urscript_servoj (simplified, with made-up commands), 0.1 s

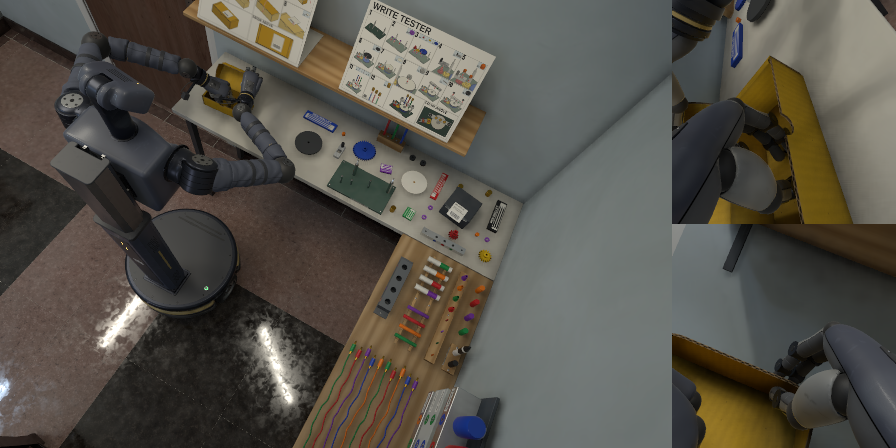R joints 53 33 -75 100 -32 -45 104, 657 -32 916, 72 37 -59, 63 2 78, 0, tips 16 42 122, 23 56 124, 5 55 124, -10 43 56, -22 42 51. L joints 83 35 -103 98 77 -32 -17, 549 30 819, 27 -1 -96, -18 98 -6, 22, tips 15 -29 124, 24 -66 125, 7 -66 126, -10 -40 66, -22 -39 60. Torso joints 630. Base. Camera -424 -790 2324, 42 9 -90, 44 -89 12
right: servoj([0.9313, 0.5785, -1.3132, 1.7395, -0.5534, -0.7793, 1.8207])
right: rq_move(255)
right: set_thumb([0.016, 0.042, 0.122])
right: set_index([0.023, 0.056, 0.124])
right: set_middle([0.005, 0.055, 0.124])
right: set_ring([-0.010, 0.043, 0.056])
right: set_little([-0.022, 0.042, 0.051])
left: servoj([1.4447, 0.6085, -1.7936, 1.7073, 1.3488, -0.5513, -0.2927])
left: rq_move(197)
left: set_thumb([0.015, -0.029, 0.124])
left: set_index([0.024, -0.066, 0.125])
left: set_middle([0.007, -0.066, 0.126])
left: set_ring([-0.010, -0.040, 0.066])
left: set_little([-0.022, -0.039, 0.060])
set_torso([0.630])
set_base([0.000, 0.000, 0.0000])

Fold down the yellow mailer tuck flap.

right: servoj([1.0017, 0.5997, -1.3296, 1.7881, -0.3755, -0.8132, 1.7376])
right: rq_move(253)
right: set_thumb([0.015, 0.040, 0.122])
right: set_index([0.023, 0.057, 0.124])
right: set_middle([0.002, 0.057, 0.124])
right: set_ring([-0.011, 0.043, 0.055])
left: servoj([1.4286, 0.6008, -1.8069, 1.6842, 1.3585, -0.5503, -0.3164])
left: rq_move(194)
left: set_thumb([0.014, -0.027, 0.125])
left: set_index([0.025, -0.065, 0.125])
left: set_ring([-0.010, -0.040, 0.065])
left: set_little([-0.021, -0.039, 0.060])
set_torso([0.629])
set_base([0.000, 0.000, 0.0001])
